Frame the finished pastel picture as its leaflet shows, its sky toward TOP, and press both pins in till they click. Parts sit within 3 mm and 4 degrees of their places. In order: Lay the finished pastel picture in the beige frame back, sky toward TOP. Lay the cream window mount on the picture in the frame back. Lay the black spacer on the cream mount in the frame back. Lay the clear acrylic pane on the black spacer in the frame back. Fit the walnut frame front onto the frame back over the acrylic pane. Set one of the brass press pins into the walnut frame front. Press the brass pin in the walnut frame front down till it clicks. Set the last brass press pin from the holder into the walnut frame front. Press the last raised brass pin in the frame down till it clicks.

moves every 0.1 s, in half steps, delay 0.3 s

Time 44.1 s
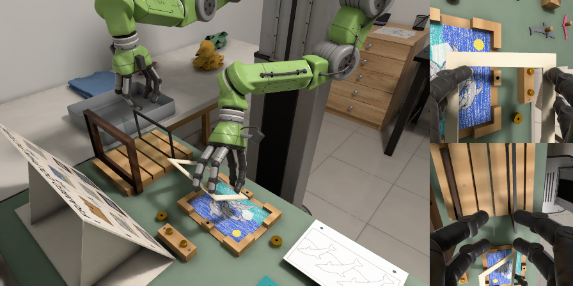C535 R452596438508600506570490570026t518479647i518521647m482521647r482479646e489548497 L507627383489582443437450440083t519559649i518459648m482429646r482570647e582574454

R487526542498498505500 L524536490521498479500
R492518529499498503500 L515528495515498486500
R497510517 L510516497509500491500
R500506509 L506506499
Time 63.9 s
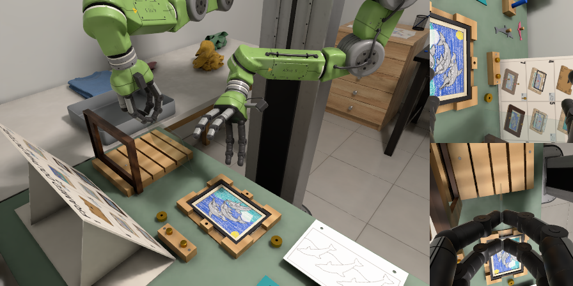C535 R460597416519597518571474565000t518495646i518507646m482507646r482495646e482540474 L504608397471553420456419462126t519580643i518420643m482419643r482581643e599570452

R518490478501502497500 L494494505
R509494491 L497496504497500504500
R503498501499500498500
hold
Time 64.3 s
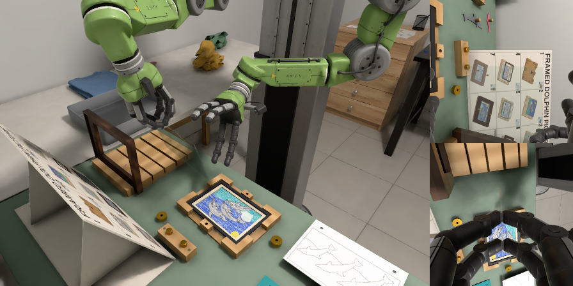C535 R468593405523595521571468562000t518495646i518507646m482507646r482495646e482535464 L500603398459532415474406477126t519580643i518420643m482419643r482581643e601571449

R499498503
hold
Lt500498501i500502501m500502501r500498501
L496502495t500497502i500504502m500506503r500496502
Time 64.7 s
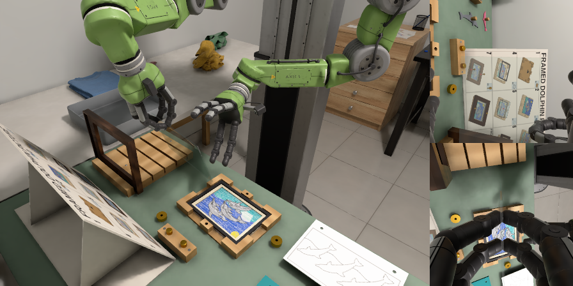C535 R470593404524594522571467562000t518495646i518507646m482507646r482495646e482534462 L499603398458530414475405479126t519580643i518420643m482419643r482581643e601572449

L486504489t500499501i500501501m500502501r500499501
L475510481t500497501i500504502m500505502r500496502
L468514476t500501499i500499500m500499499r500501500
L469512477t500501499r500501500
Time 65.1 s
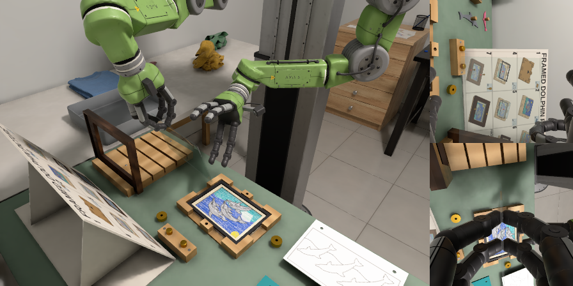C535 R470593404524595522571467562000t518495646i518507646m482507646r482495646e482534462 L498603397458530414475405479126t519578645i518422644m482422644r482578644e601572450

L476508483
L488504490m500499500
L496502497r500499500
L501500502
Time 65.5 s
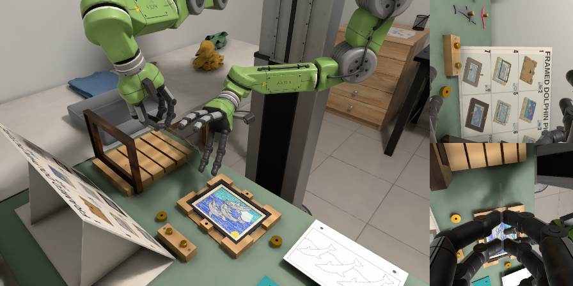C535 R469593404524595522571467562000t518495646i518507646m482507646r482495646e482534462 L492606391459530414475405479126t519578644i518422644m482422644r482579644e594574452

hold
Lt500497502i500505502m500503501r500497501
Lt500491502i500510502m500508502r500492502
Lt500488502i500513502m500512502r500490502
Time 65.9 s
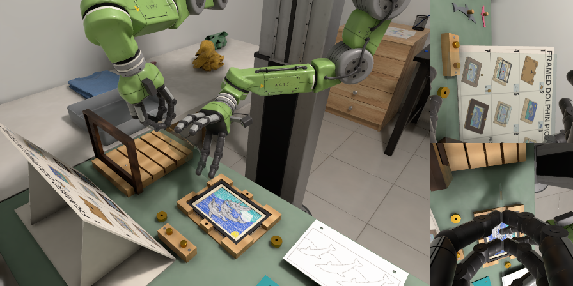C535 R470593404524595522571467562000t518495646i518507646m482507646r482495646e482534462 L491607390458530414475405479126t519579644i518421644m482422644r482578644e592575452

Li500511500m500510501r500490501
Li500511500m500502501r500498501
Lt500496500i500505500
Lt500492500i500504500
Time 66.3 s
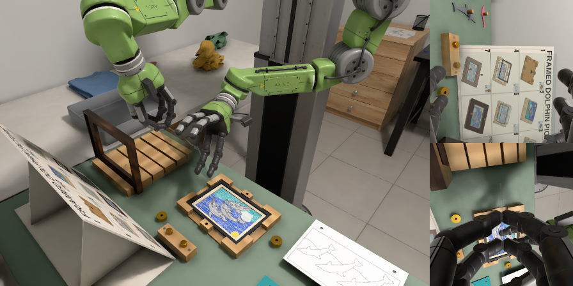C535 R469593404524595522571467562000t518495646i518507646m482507646r482495646e482534462 L491607390458530414475406478118t519568646i518433647m482429645r482571646e592575452

Lt500497501m500506502r500494502
Lt500502502i500508501m500512503r500488503
Lt500498502i500515501m500519504r500481504
Lt500493502i500518501m500523504r500477504
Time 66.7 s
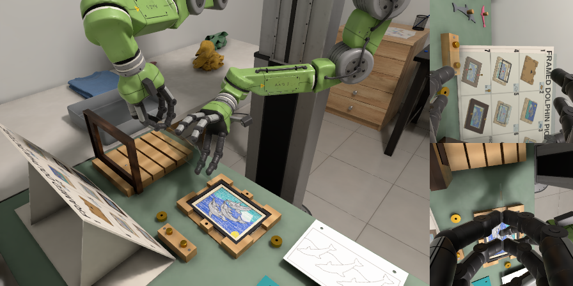C535 R469593404524595522571467562000t518495646i518507646m482507646r482495646e482534462 L491607390458530414475406478103t519560647i518441647m482428646r482572646e593575452

hold
hold
hold
Lr500479504
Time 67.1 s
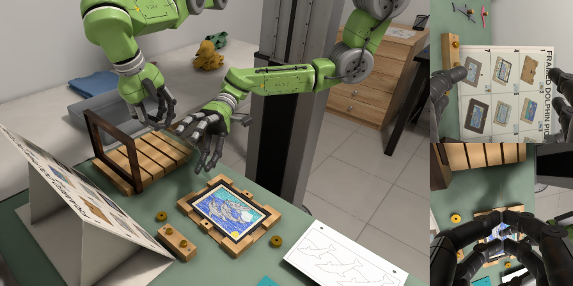C535 R469593404524595522571467562000t518495646i518507646m482507646r482495646e482534462 L491607390458530414475405479086t519559649i518457648m482429646r482570646e593575452

Lm500524505
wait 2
Rt500514493i500477488m500479489r500521489
Rt500499500i500499500m500499500r500501500
Ri500501500m500501500r500499500
Rt500499499m500501499r500499499
Rt500499499i500501499m500501499r500499499
Rt500498499i500502499m500502499r500498499
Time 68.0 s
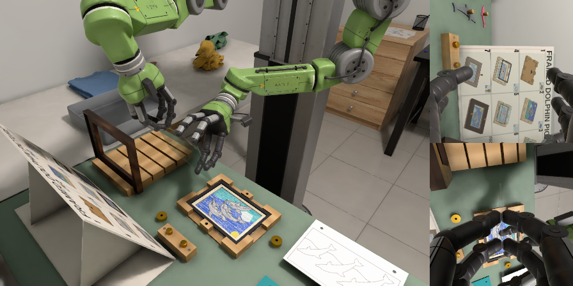C535 R469593404524595522571467562000t518493647i518508647m482508647r482493647e482534462 L491607390459530414475406478082t519558649i518461648m482429646r482569646e593575452

Rt500494500i500506499m500506500r500494500
Rt500495501i500505500m500505501
Rm500503501
hold
R500498504 L501500502
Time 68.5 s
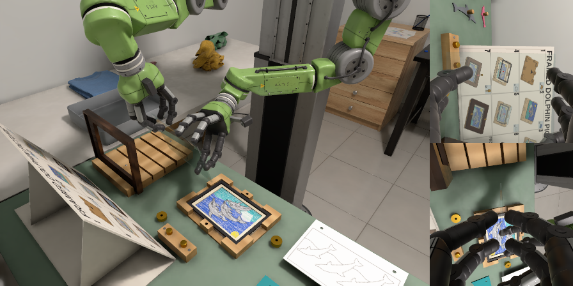C535 R469593404525595522571467562009t518488646i518513646m482513646r482488646e482534462 L491607390459530414475406478081t519558649i518461648m482429646r482569646e592575452

R496494506 L502502504
R487488511t500494500i500505500m500505500r500494500 L504508505501500497500
R475484517497500504500t500488500i500511500m500511500r500489500 L510514502504500494500m500525505
R458486527495498504500t500485500i500514500m500514500r500485500 L518522496512498488500
R441488538493496508500t500490500i500511500m500511500r500489500 L527528491522498481500
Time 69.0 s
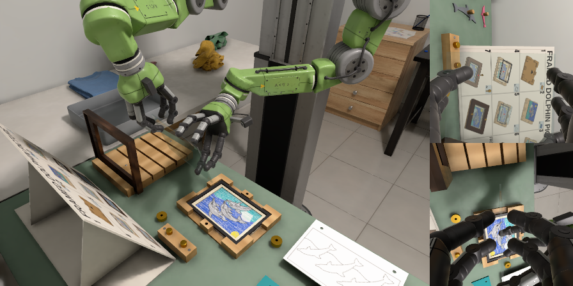C535 R469593404525594522571467562012t518486647i518515646m482515647r482486646e481534463 L491607390458530414475406479081t519558649i518461648m482429646r482569646e593575452

R426490549490496512500 L533534486527500473500
R418494556488494512500 L540538481532500466500t500497500
R413498558488494512500 L542538477537498462500
R411500559489494514500 L544538476539498461500
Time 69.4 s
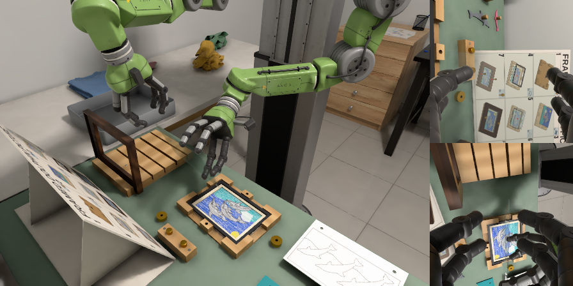C535 R460590409521596518572472564040t518471647i518528647m482527647r482472646e479533468 L495612389463541417467411470081t519558649i518461648m482429646r482569646e593574453

R414502556489494514500 L542538477539500461500
R421506552489494514500 L544540476539500461500
R429512546490496512500 L541540475538500464500
R440520541492496511500 L540542476536498465500
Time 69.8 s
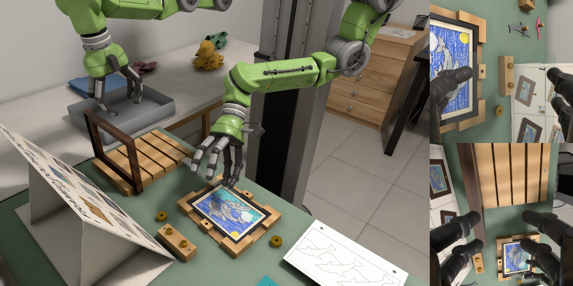C535 R441589421511599510571485569044t518470647i518530647m482530647r482470646e476536478 L504622385478570432446433449081t519558649i518461648m482429646r482569646e589571456

R451524533495498507500 L535542481531498467500
R464524527496498506500e494510514 L528540484526500472500
R476520519 L522534487523500478500
R486512512 L516526492514500484500
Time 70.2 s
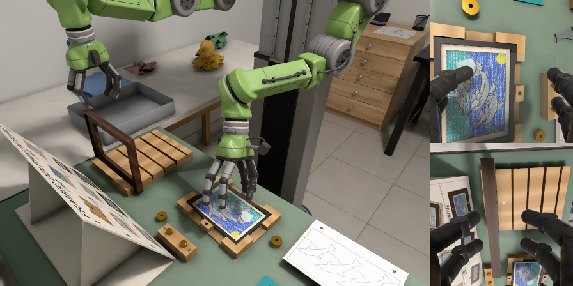C535 R425592430503600502569496572044t518470647i518530646m482530647r482470646e474541486 L514632380500589455432467435081t519558649i518461648m482429646r482569646e577570452

R495504507498500501500 L510516497509500491500
L504506500
L503500501
hold
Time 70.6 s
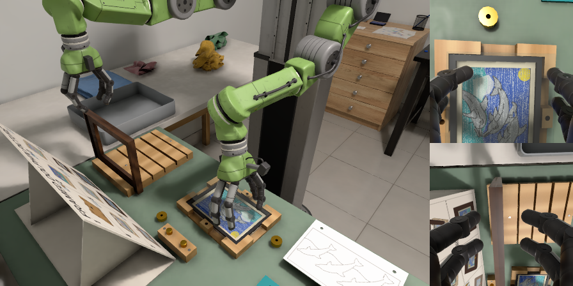C535 R418597434501600501569499573044t518470647i518530646m482530647r482470646e473543488 L519640377516594470428490431081t519558649i518461648m482429646r482569646e568569445

hold
hold
R500510500 L498500501499500498500
R500520500 L496504502
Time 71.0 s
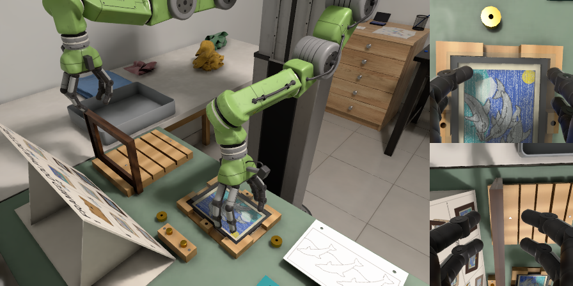C535 R418597434500600500569500573044t518470647i518530646m482530647r482470646e473543488 L519641377517594472428493431081t519558649i518461648m482429646r482569646e567569444

R503534501 L493508504501500497500
R503542501t500503500i500497500m500497500r500503500 L493508504
R501544502t500505500i500495500m500495500r500505500 L495506503499500498500m500526505
R501534502t500505500m500495500 L498504501
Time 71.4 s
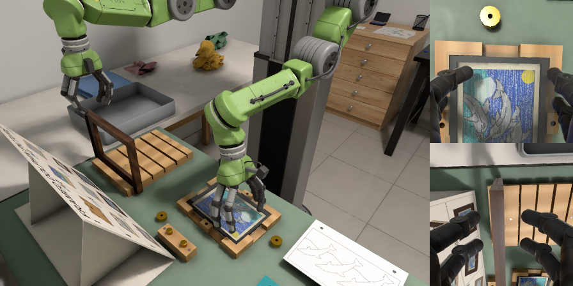C535 R418599434500600500569500573044t518470647i518530646m482530647r482470646e473544488 L519642377518594471428493431081t519558649i518461648m482429646r482569646e566569443

R501520502t500505500i500495500m500495500r500505500 L502502499496498497500
R503510501t500505500i500495500m500495500r500505500 L504502500496498495500
Rt500505500i500495500m500495500r500505500 L503502501496500495500
Rt500505500i500495500m500495500r500505500 L501502502494500496500
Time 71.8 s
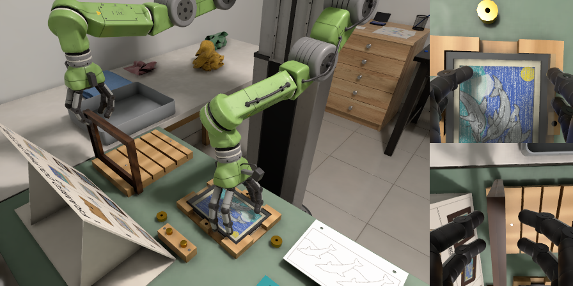C535 R418608434500600500569500573035t518475647i518526646m482526647r482474646e473548488 L517644377520594471428494431081t519558649i518461648m482429646r482569646e565569442

R501498502t500505500i500495500m500495500r500505500 L502500504494500496500
Rt500505500i500495500m500495500r500505500 L503500505
Rt500505500i500495500m500495500r500505500 L502502504501500497500m500523505
Rt500505500i500495500m500495500r500505500 L501502502503500496500r500478504
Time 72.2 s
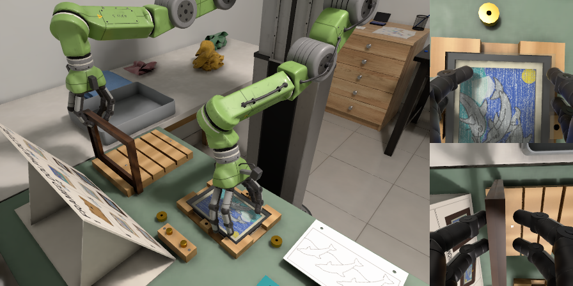C535 R418609434500600500569500573023t518481647i518520646m482520647r482480646e473549488 L518644377524592468428494431081t519558649i518461648m482429646r482569646e564570442

R503498501501500502500t500505500i500495500m500495500r500505500 L501502502505500496500
Rt500505500i500495500m500495500r500505500 L503502501505500496500
Rt500500499i500500499m500500499r500505500
Ri500500499m500500499r500505500
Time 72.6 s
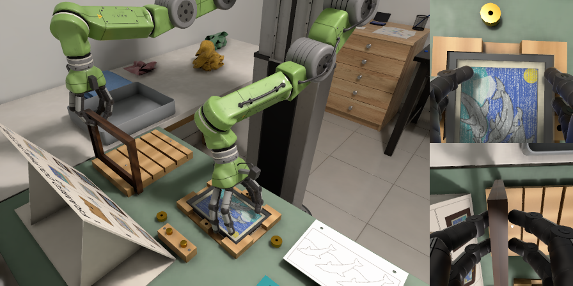C535 R418609434500600500569500573011t518487647i518514647m482514647r482485646e473549488 L518644378526591468428496431078t519555649i518461648m482429646r482569646e563570442

Rt500505498i500495498m500495498r500503498 L501498502
Rt500516493i500478490m500478490r500518490
Rt500525487i500464480m500464479r500532480 L503500501
Rt500529482i500459472m500459472r500538473 L503502501
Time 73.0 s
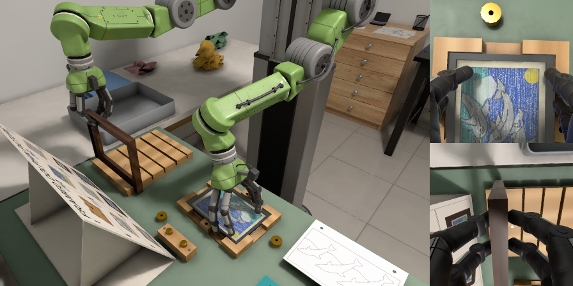C535 R418609434500600500569500573010t518488647i518514647m482514647r482490647e473549488 L518645378528591470428499431078t519555649i518461648m482429646r482570646e562569441

Rt500528483i500460473r500537474 L501502502502500499500
R501496502498500501500m500460473 L501502502504502498500
hold
hold
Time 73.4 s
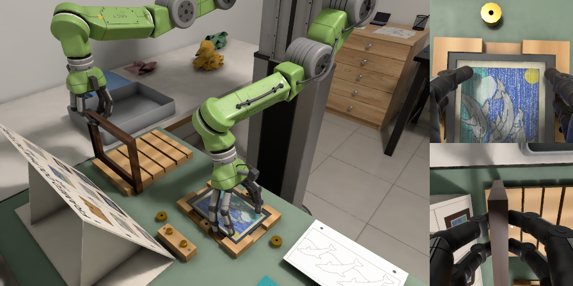C535 R418610434500600501569500573004t518491646i518511646m482511646r482492645e473549488 L518645378528591470428499431078t519555649i518461648m482429646r482570646e562569441

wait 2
Li500499500r500479504
L500500500499500498500t500506500i500490501m500515504r500486504
Lt500516498i500472500m500501501r500500501
L500500500t500520495i500463495m500492497r500509497
Lt500517495i500470494m500490497r500511497
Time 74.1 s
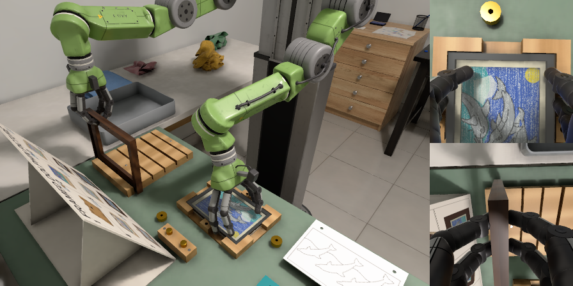C535 R418609434500600500568500573004t518492646i518511646m482511646r482492645e473549488 L518645378528592471427500431078t519555649i518461648m482429646r482570646e561569440

R500494500 Lt500510496i500484495m500491497r500509497
R500490500 Lm500496499
R503484501 Lr500500499
R503478501 Lm500501500
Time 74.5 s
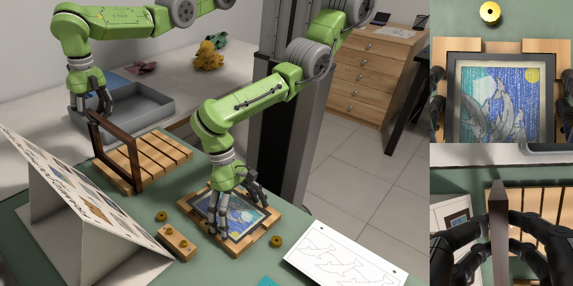C535 R418609434500600500568500573004t518492646i518511646m482511646r482492645e473549488 L518645378529591471427501431126t519576645i518425645m482423644r482577644e561569440

R503472501 L503490501
R501468502 L503480501
R501470502 L500468500
R503476501t500526485 L501458502
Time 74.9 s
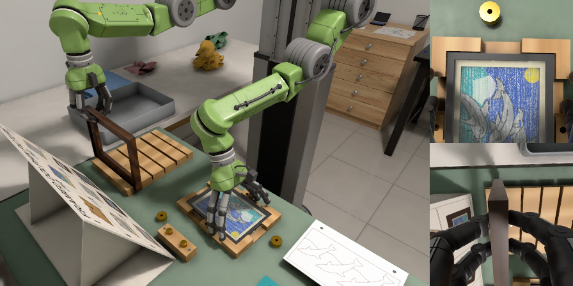C535 R418607434500600501568500573004t518492645i518511646m482511646r482492645e473548488 L518645378529591471427501431126t519581643i518420643m482419643r482580643e561569440

R503482501 L501456502
R503486501 L501464502
L503478501
L503488501
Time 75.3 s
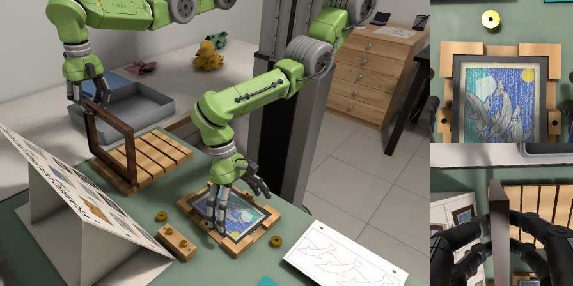C535 R418601434499600500568500573003t518492645i518511646m482511646r482492645e473545488 L518639378529591471427501431126t519581643i518420643m482419643r482581642e562568441

R501498502499500498500
hold
hold
hold
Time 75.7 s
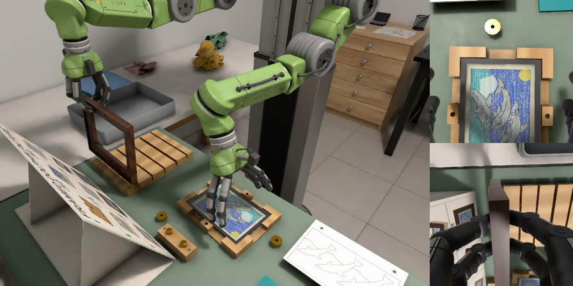C535 R418599434499600500569500573003t518492645i518511646m482511646r482492645e473545488 L518634378529591471427501431126t519581643i518420643m482419643r482581642e562566441

L499500503 B500501500
L496500506 B500503500
L494498510 B500506500
R504498500 L490498512 B500509500
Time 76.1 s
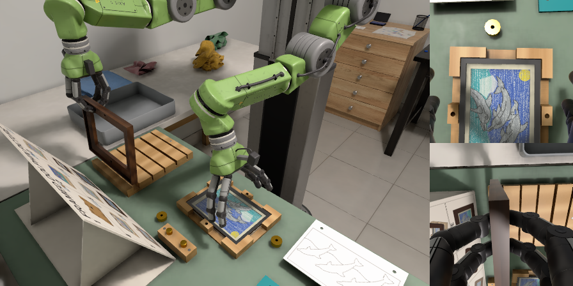C535 R418599434500600500569500573003t518492645i518511646m482511646r482492645e473545488 L518634378529591471427501431126t519581643i518420643m482419643r482581642e562566441

L485500514 B500512500
L484500517 B500513500
L484498517 B500514500
L483498520 B500514500
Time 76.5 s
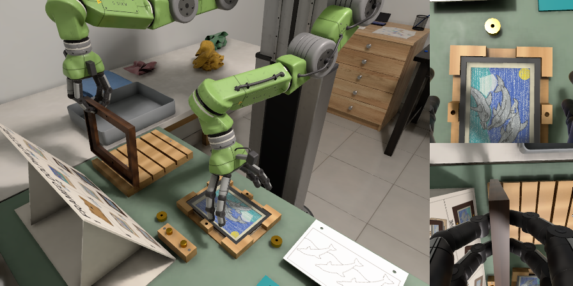C535 R420600433500600500569500573003t518492645i518511646m482511646r482492645e475545487 L517634378529591471427501431126t519581643i518420643m482419643r482581642e563566439

L483500520 B500513500
L486500516 B500511500
L488498512 B500508500
L494498510 B500505500
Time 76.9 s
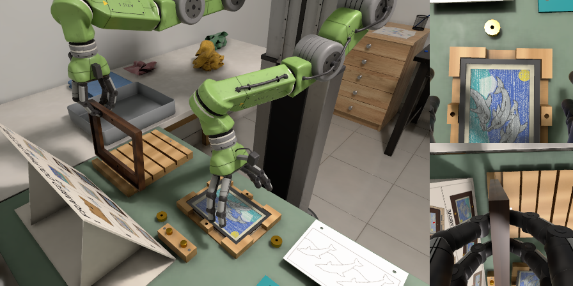C535 R425599428500600500569500573003t518492645i518511646m482511646r482492645e479545483 L518634378529591470427501431126t519581643i518420643m482419643r482581642e565566435

hold
hold
hold
Lr500500501
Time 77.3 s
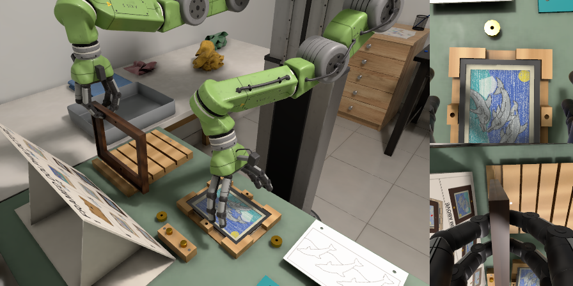C535 R427599426500600500569500573003t518492645i518511646m482511646r482492645e482545480 L518634377529591471427501431126t519581643i518420643m482419643r482581642e567566433

Rm500459472r500537474 Lt500498501i500502501m500502501r500498502
Lt500496503i500504503m500504503r500495503
Lt500494503i500506503m500506503r500494503
Lm500505503
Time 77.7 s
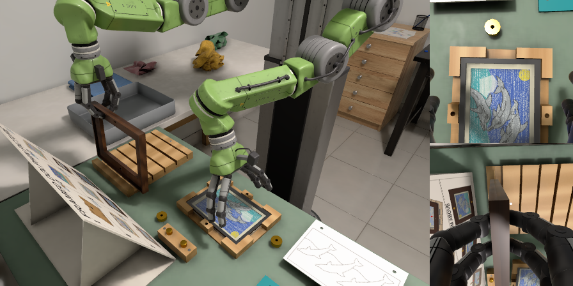C535 R427599426500600500569500573003t518492645i518511646m482511646r482492645e482545480 L518634378529591471427501431126t519581643i518420643m482419643r482581643e567566433

hold
Lr500498501
hold
hold
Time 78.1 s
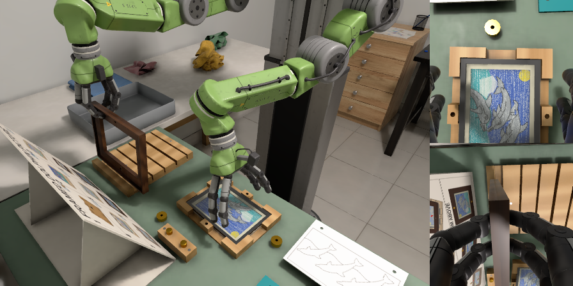C535 R427599426500600500569500573003t518492645i518511646m482511646r482492645e482545480 L518634378529591471427501431126t519574646i518425646m482425646r482575646e567566433

R506496499 L503496505497500504500t500494500i500507500m500506500r500494500
R511494495502500499500 L503492512495502509500t500489500i500512500m500512500r500488500
R519490489503498496500t500525486 L503488521490502516500t500488500i500512500m500511500r500488500
R525486483505498496500 L503486530485504525500t500491500i500512500m500510499r500489499
R531482481506498495500 L504482536482504531500t500494500i500512500m500510500r500489500
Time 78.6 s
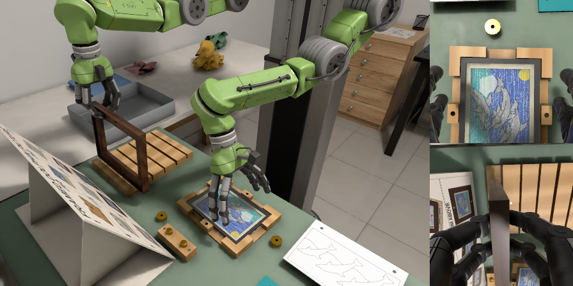C535 R427599426500600500569500573003t518492645i518511646m482511646r482492645e482545480 L518633378527591470427499431123t519570647i518431647m482430647r482570647e568566433

R536480478505498493500 L506478539481504534500t500495500i500512500m500511500r500488500
R537480475505498493500 L506478539479504535500t500495500i500512499m500512500r500488500
R539482474507498492500 L505478538477506536500t500493500i500512494m500511498r500488495
R536482473507498492500 L501480535480506536500t500492500i500513489m500511493r500488490
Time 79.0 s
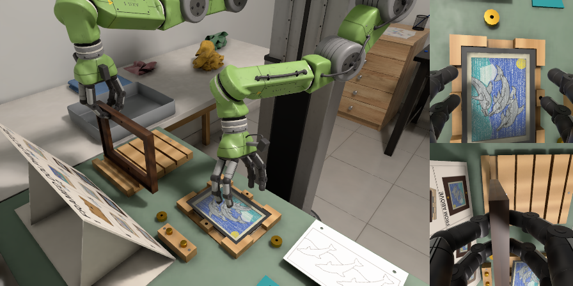C535 R433597422504600505567494574003t518492645i518511646m482511646r482492645e482542477 L518630384509591459428477435095t519558647i518446646m482444647r482554647e580568441

R536482473505498493500 L499484530480506536500t500491500i500512486m500512487r500487485
R538482473505498493500 L496488520478504537500t500491496i500504493m500511486r500496493
R541486471507498492500 L495492512478504537500t500491492i500503495m500504493r500497494
R548488466507498492500 L493492508480506536500t500491489m500503496r500498497
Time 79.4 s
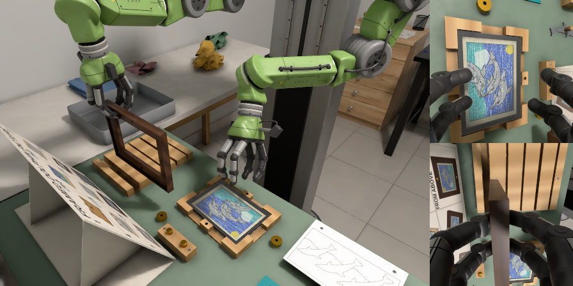C535 R441593416509599510566487574003t518492645i518511646m482511646r482492645e482538472 L517625392484582445435449443069t519549647i518464638m482460642r482537639e599568447

R554490460507498492500 L490492507479506535500t500490490i500501500m500500499r500499500
R558492458507498492500e509494460 L489494505477506536500t500493498i500504498m500505497r500496499e522500494
R560494455505498493500 L491494504478506537500t500503503i500501499m500500499r500499499
R560494455505498493500 L492494506479506535500t500501499
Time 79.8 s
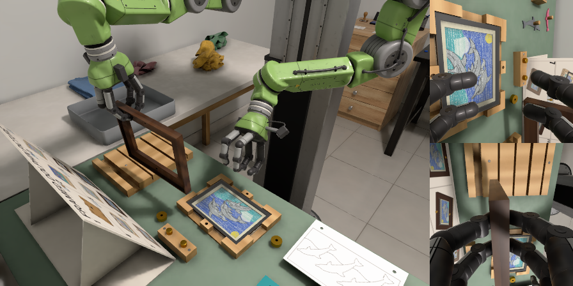C535 R450590409513598516564479574003t518492645i518511646m482511646r482492645e483534465 L515622394462565435451426455051t519536637i518469631m482468631r482532631e613568447

R559494458507498492500 L492492506482504531500t500499496i500501500m500501500r500499499
R551494464505498493500 L494496505487504524500t500495497i500505499m500506499r500494498
R540496472503498496500 L495496504491502518500t500498496i500499500m500499500r500501500
R523496484501498497500 L497498504m500498501
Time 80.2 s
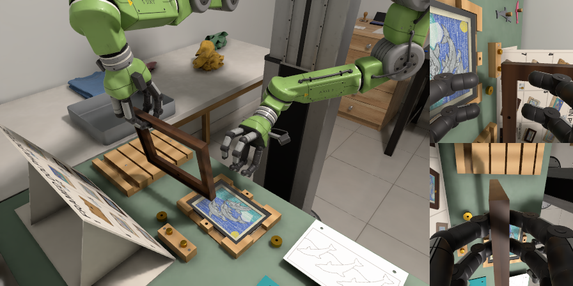C535 R463589399518596522561472574003t518492645i518511646m482511646r482492645e485532457 L512620394445542428470410469048t519534635i518470630m482469630r482530630e619569444

R513496494
hold
Lm500499500
hold
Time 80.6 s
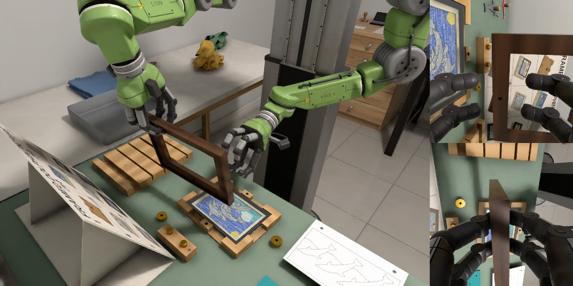C535 R471589394520595525559468574003t518492645i518511646m482511646r482492645e487529450 L511620394441533426480406474045t519531630i518470630m482470630r482530630e620570443

hold
L494502496498500501500t500499500i500501500m500501500r500499500
L487506486497500504500
L476512474494500505500
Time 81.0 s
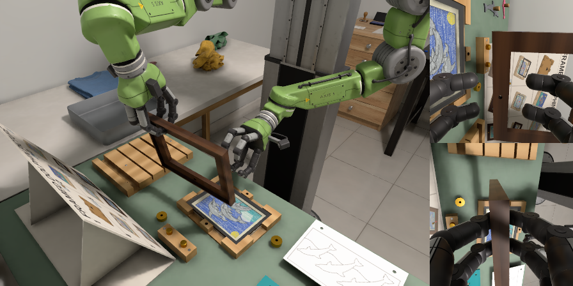C535 R471589393520595525559468574003t518492645i518511646m482511646r482492645e487529450 L511620394441533426480406474046t519531630i518469630m482469631r482531630e620570443

L466518463492500506500
L462520459493500508500
L463518460495500507500
L471512468
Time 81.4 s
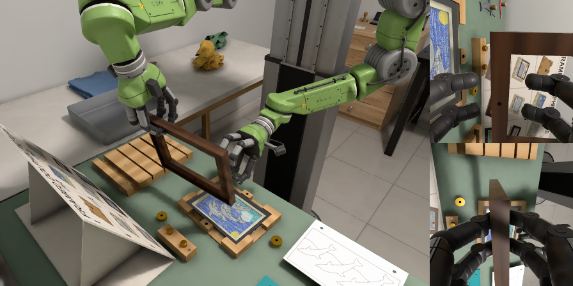C535 R471589393520595525559468574003t518492645i518511646m482511646r482492645e487529450 L507622390440529425482404478044t519530630i518470630m482470631r482530630e616572445

R501498502 L480508477498500501500
L489504487
L496500495
Rt500524487i500460472m500459471r500537473
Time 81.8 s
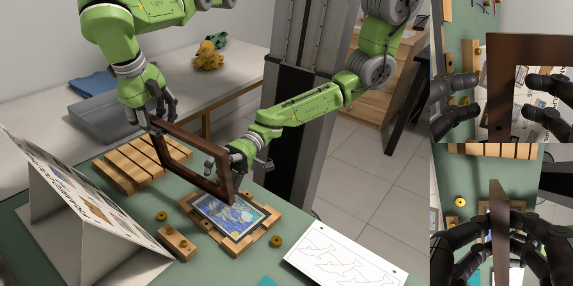C535 R471589393520595525559468574003t518492645i518511646m482511646r482492645e487529450 L500625381439524424486403481044t519530630i518470630m482470631r482530630e606577448

hold
L501500502
Lt500497500i500502500m500503500r500498500
Lt500494500i500505500m500505500r500495500
Lm500505500
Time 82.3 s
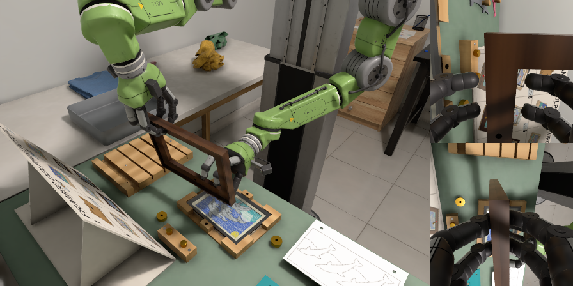C535 R471589393520595525559468574003t518492646i518511646m482511646r482492645e487529450 L499626380439523424486403481044t519530630i518470630m482470631r482530630e604578448

Li500504500m500505500r500495500
Lt500498500i500504500m500505500r500495500
Li500504500m500505500r500495500
Lt500498500i500504500m500505500r500496500
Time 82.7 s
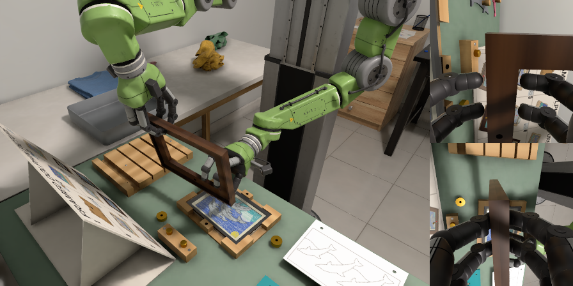C535 R471589393520595525559468574003t518492646i518511646m482511646r482492645e487529450 L499626380439523424486403481034t519525630i518474630m482475630r482526630e603578448

Lt500497500i500504500m500501500r500499500
Lt500496501i500504501m500499500r500501500
Lt500501500i500501500m500501499r500499500
Lt500495497i500510495m500513494r500488495
